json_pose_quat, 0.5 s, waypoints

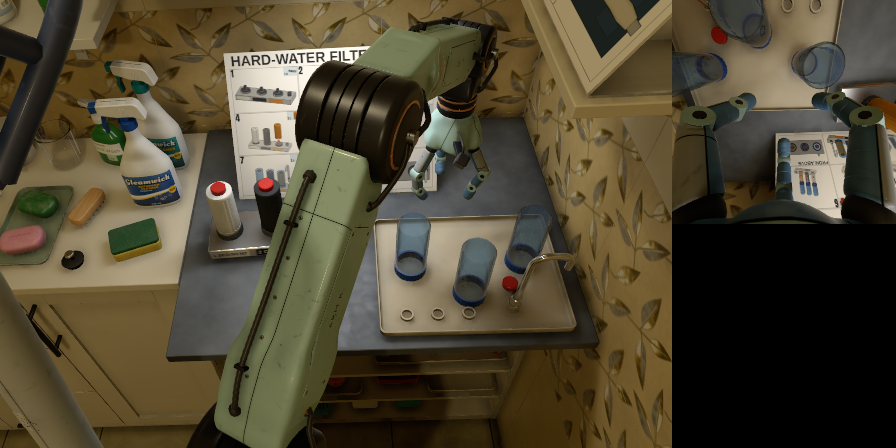R 535 -69 179, -13 -1 -99, 14 99 -3, 72, tips 0 -44 147, 38 22 147, -38 22 147. Base. Camera -166 -179 910, 58 27 -77, 37 -93 -4
{"arm": {"position": [0.535, -0.069, 0.179], "rotation": [0.065, -0.070, -0.995, 0.011], "gripper": 0.072, "thumb": [0.000, -0.044, 0.147], "index": [0.038, 0.022, 0.147], "middle": [-0.038, 0.022, 0.147]}, "base": [0.000, 0.000, 0.000]}

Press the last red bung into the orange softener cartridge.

{"arm": {"position": [0.549, -0.192, 0.185], "rotation": [0.080, 0.216, -0.973, -0.016], "gripper": 0.071}}
